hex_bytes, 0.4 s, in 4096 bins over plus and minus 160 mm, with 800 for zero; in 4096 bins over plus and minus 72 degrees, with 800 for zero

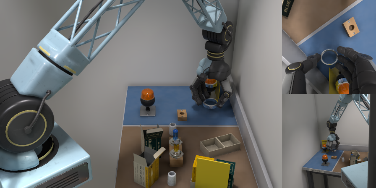R 251 748 1205, -1 100 0, -79 -1 61, 53, tips 0 -38 176, 30 33 178, 0 39 179, -30 33 178. Camera 803, -1 51 86, 100 2 0

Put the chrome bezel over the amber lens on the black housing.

9F2B0E6107FF80747FBF88008008008008008008007ED7F48007F0800
